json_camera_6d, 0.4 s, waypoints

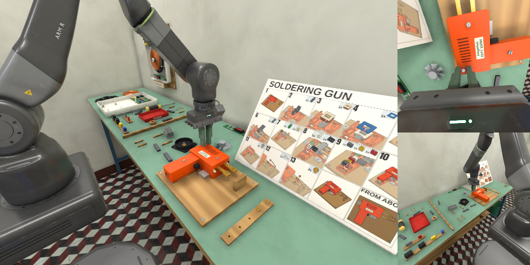R 25 32 635, 5 89 46, -84 28 -45, 14. Base. Camera 402, -5 -88 -47
{"arm": {"position": [0.025, 0.032, 0.635], "rotation": [0.533, 0.368, -0.762, -0.845, 0.285, -0.453], "gripper": 0.014}, "base": [0.000, 0.000, 0.000]}

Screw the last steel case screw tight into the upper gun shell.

{"arm": {"position": [0.024, 0.032, 0.635], "rotation": [0.986, 0.025, -0.162, -0.155, 0.462, -0.873], "gripper": 0.014}, "base": [0.000, 0.000, 0.000]}
